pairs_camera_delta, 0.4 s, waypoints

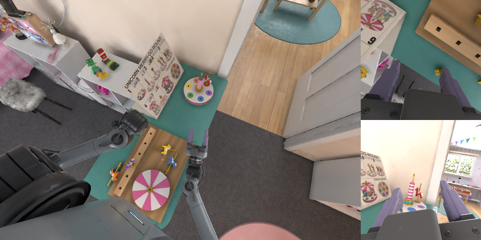R 92 57 729, 11 -99 1, 90 10 -44, 66. L -207 25 749, -19 10 98, -12 99 -12, 70. Base. Head 35 69. Camera 881, 0 -36 -93

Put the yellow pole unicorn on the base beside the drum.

R: position x=+0 y=+0 z=+0 rotation rx=-0.1 ry=+0.0 rz=+0.0 | L: position x=+68 y=+107 z=+40 rotation rx=-12.7 ry=+1.7 rz=-1.2 | base forward=+0 left=+0 turn_left=+0.0
